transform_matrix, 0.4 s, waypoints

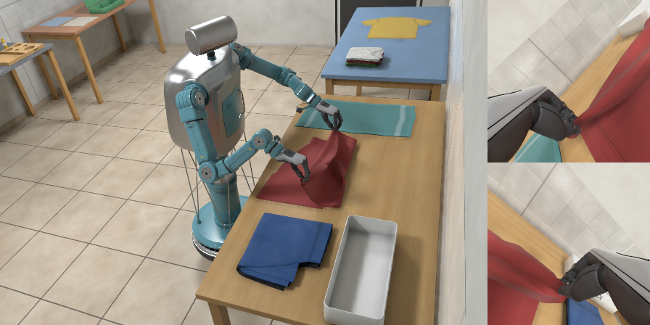R 569 -346 938, 31 -5 -95, 93 -18 32, 0, tips 16 39 125, 21 53 126, 3 51 125. L 603 91 896, 31 -5 -95, -93 18 -31, 1, tips 16 -36 125, 22 -52 126, 6 -52 125. Base. Camera 937 -1589 1971, -36 73 -58, 93 35 -13
right matrix: 0.189 0.931 0.312 0.569 0.982 -0.181 -0.053 -0.346 0.007 0.316 -0.949 0.938; gripper: 0.000; thumb: 0.016 0.039 0.125; index: 0.021 0.053 0.126; middle: 0.003 0.051 0.125
left matrix: -0.191 -0.933 0.306 0.603 -0.982 0.184 -0.051 0.091 -0.008 -0.310 -0.951 0.896; gripper: 0.001; thumb: 0.016 -0.036 0.125; index: 0.022 -0.052 0.126; middle: 0.006 -0.052 0.125
base: 0.000 0.000 0.000

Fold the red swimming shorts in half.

right matrix: 0.083 0.881 0.466 0.522 0.996 -0.077 -0.033 -0.343 0.007 0.467 -0.884 0.925; thumb: 0.019 0.074 0.107; index: 0.018 0.028 0.114; middle: 0.005 0.041 0.119
left matrix: -0.085 -0.882 0.463 0.579 -0.996 0.080 -0.030 0.092 -0.011 -0.463 -0.886 0.890; gripper: 0.000; thumb: 0.019 -0.073 0.107; index: 0.018 -0.026 0.113; middle: 0.005 -0.040 0.119
